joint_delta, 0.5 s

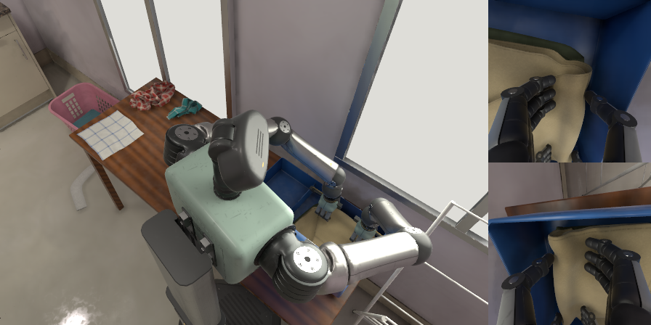R joints 76 25 -122 73 -42 -11 -48, 593 -186 54, 20 3 -98, -97 -15 -20, 48, tips 0 -34 145, 23 33 146, 0 32 146, -23 31 146. L joints 73 -4 -122 58 -51 -11 -15, 574 -10 54, 21 3 -98, 97 14 22, 46, tips 0 33 145, 23 -30 147, 0 -30 147, -23 -30 147. Torso joints 903. Base. Camera -210 -386 1452, 38 46 -80, 77 -63 0

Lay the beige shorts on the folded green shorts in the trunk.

R503501501502497500501498t500502500i500498500m500499500r500503500 L503501502503498500501502t500499500i500499500m500497500r500497500 B500500500
